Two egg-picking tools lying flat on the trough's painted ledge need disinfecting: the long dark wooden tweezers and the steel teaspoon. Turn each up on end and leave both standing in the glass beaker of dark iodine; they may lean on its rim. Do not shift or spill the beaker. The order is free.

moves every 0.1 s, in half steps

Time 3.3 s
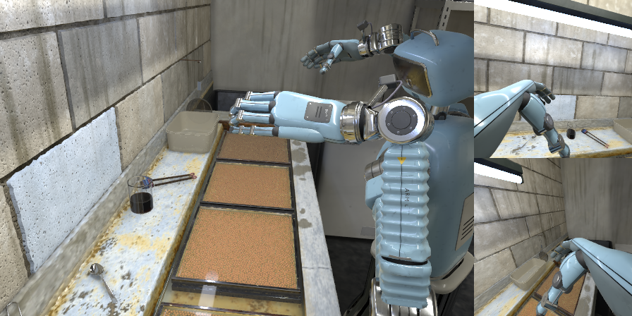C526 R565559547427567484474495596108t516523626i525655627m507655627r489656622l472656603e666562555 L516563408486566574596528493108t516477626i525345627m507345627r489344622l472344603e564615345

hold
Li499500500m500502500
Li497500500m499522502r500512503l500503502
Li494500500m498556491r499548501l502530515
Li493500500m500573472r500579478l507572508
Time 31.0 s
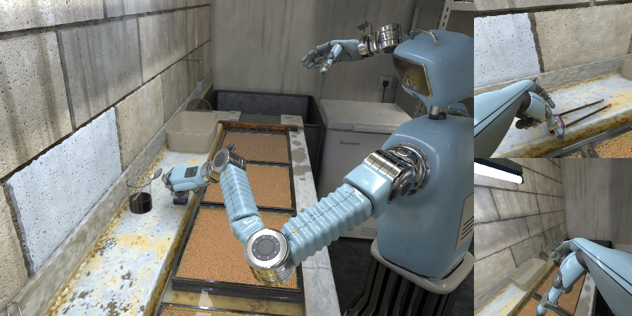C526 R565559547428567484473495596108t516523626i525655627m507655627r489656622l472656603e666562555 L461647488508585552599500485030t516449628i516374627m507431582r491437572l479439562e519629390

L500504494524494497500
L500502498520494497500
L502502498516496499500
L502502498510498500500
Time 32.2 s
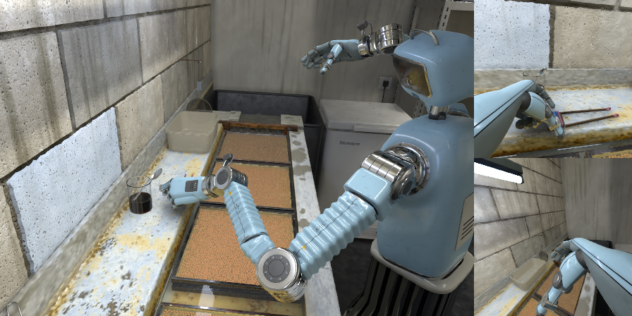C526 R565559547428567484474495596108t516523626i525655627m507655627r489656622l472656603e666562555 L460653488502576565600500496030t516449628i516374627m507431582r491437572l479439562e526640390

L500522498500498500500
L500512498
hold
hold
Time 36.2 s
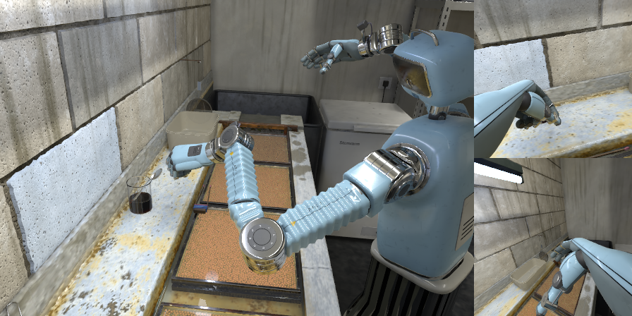C526 R565559547428567484474495596108t516523626i525655627m507655627r489656622l472656603e666562555 L462629486500587550600504492000t517423627i519406627m506430581r491437572l480439562e515624392

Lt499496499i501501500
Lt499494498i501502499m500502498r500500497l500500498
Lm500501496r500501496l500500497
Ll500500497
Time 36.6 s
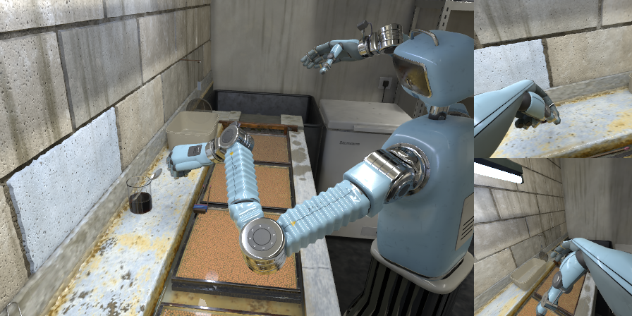C526 R565559547428567484474495596108t516523626i525655627m507655627r489656622l472656603e666562555 L462629486500587550600504492000t517421626i520407627m506430580r491437570l479439561e515624392

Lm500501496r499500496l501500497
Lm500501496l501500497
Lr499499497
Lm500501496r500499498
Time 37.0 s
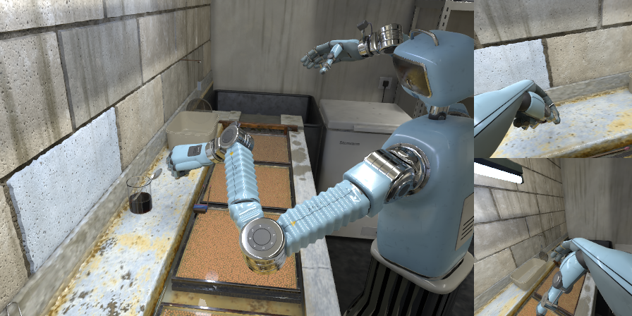C526 R565559547428567484474495596108t516523626i525655627m507655627r489656622l472656603e666562555 L462629486500587550600504492000t517420626i520406627m506429579r490437566l479439557e515624392

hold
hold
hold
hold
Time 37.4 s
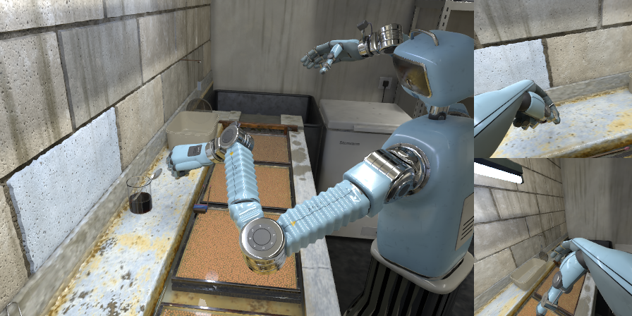C526 R565559547428567484474495596108t516523626i525655627m507655627r489656622l472656603e666562555 L462629486500587550600504492000t517420626i520406627m506429579r491437565l479439557e515624392

hold
hold
hold
L502502500498504502500t499500500i501500500m499501497
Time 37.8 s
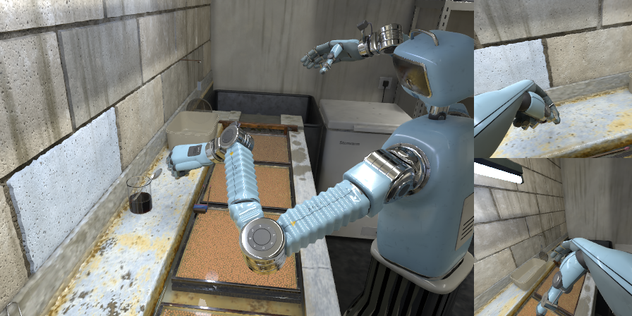C526 R565559547428567484474495596108t516523626i525655627m507655627r489656622l472656603e666562555 L462629486500587550600504492000t517420626i520406627m506429579r491437565l479439557e515624392

L506504500496508504500t499509502i500489502m499502499r500500502l500500502
L508504500494512508500t500518502i499475501m500502501r500501504l501501504
L510504502490516509500t500523501i498471500r500502505l501500505
L514508503487520511500i498480499r500501504l501501504
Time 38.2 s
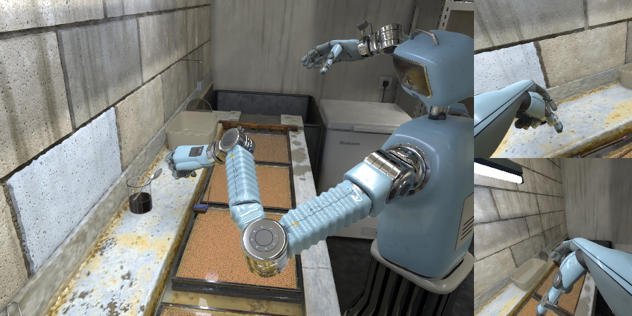C526 R565559547428567484474495596108t516523626i525655627m507655627r489656622l472656603e666562555 L463630486500590544598509481017t517440628i519381628m505430580r491438570l480440561e516623390

L516510503485524515500t499510499i498491499m500501501r500500502l500500502
L518510503485528515500m500501501r499499501
L518510503485530515500t500500498m501501502
L520512505483530517500t500499499
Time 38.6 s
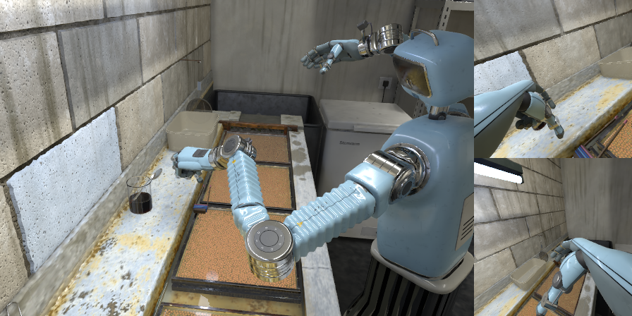C526 R565559547428567484474495596108t516523626i525655627m507655627r489656622l472656603e666562555 L467633486497594533590517459025t516446628i517376627m506431581r490438571l479440562e518620384

L520514505483528517500m501500500
L520514503483528515500t500501500
L518512503483530515500
L518512503483530515500
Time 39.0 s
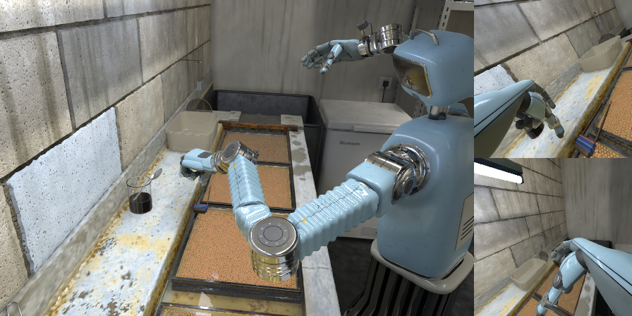C526 R565559547428567484474495596108t516523626i525655627m507655627r489656622l472656603e666562555 L471636486491597522577521440026t517446628i517376627m506431581r490438571l479440562e519615380

L516514503483528517500i499500500e501466486
L514516505483528517500
L514516505485528515500
L514518505485530515500
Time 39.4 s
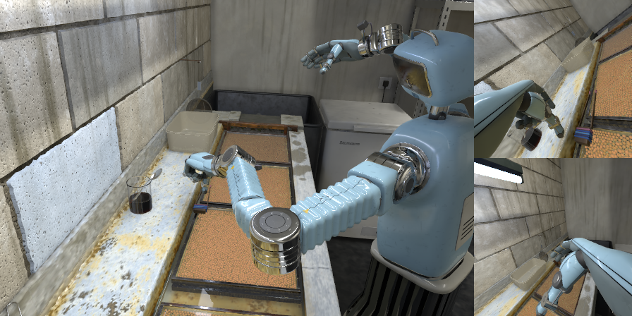C526 R565559547428567484474495596108t516523626i525655627m507655627r489656622l472656603e666562555 L474640487481598512557520420026t517446628i516376627m506431581r490438571l479440562e519608377

L512518505483530517500
L508520502483528517500
L508520504483528515500
L508520504483530515500
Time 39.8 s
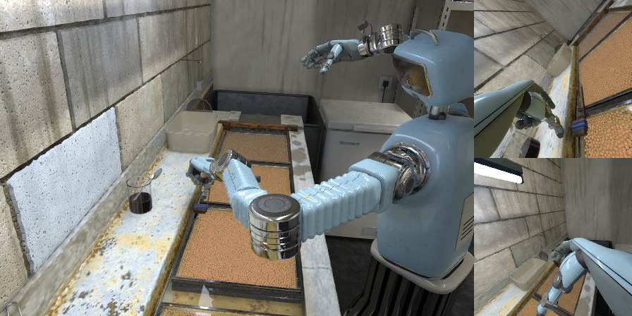C526 R565559547428567484474495596108t516523626i525655627m507655627r489656622l472656603e666562555 L475645488470595504535515407026t517446628i516376627m506431581r490438571l479440562e518600377

L508520504483530515500
L508522502483528515500
L506522502483528515500
L506520502485526515500
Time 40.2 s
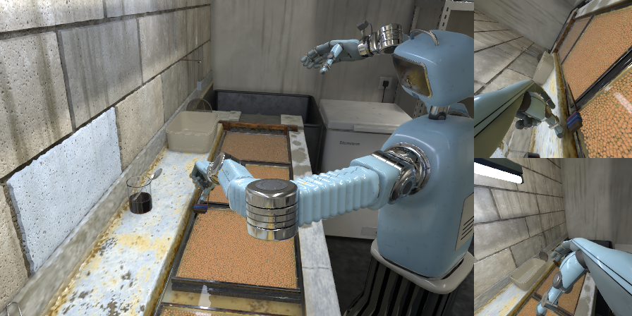C526 R565559547428567484474495596108t516523626i525655627m507655627r489656622l472656603e666562555 L476650488459591499512505401026t517446628i516376627m506431581r490438571l479440562e516593380

L506518504485524515500
L506516502487522511500
L504512502492518510500
L504510500494512508500
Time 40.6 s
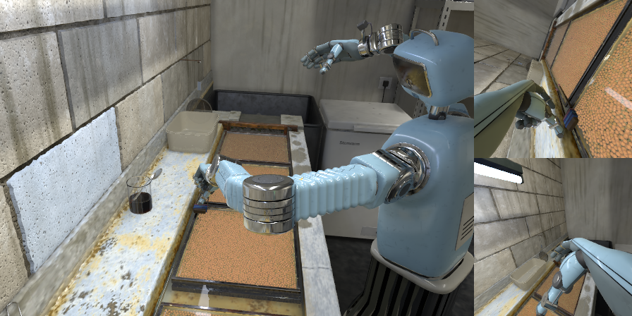C526 R565559547428567484474495596108t516523626i525655627m507655627r489656622l472656603e666562555 L476653489451587499496497400026t517446628i516376627m506431581r490438571l479440562e515591382

L504506500496508504500
hold
hold
hold
